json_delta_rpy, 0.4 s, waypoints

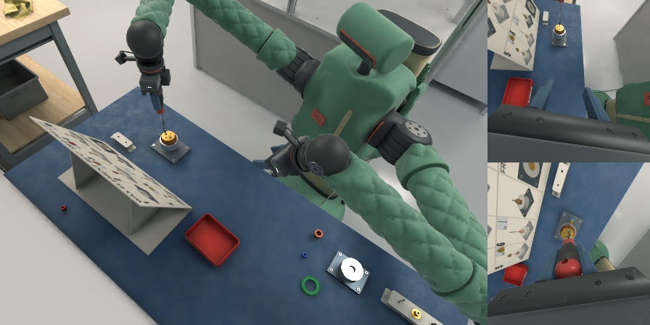R 634 -343 232, 0 0 -100, -69 -72 0, 32. L 547 30 271, 0 -67 -75, -100 0 0, 58. Base. Camera 936 282 900, -43 -36 -82, -73 68 8

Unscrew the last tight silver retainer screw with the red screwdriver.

{"right": {"position": {"x": -1.3, "y": -0.9, "z": 0.6}, "rotation": {"roll": -0.3, "pitch": 0.2, "yaw": -51.1}, "grip": 0.00}, "left": {"position": {"x": 0.2, "y": 0.2, "z": -0.5}, "rotation": {"roll": -0.1, "pitch": 0.0, "yaw": 0.0}}}
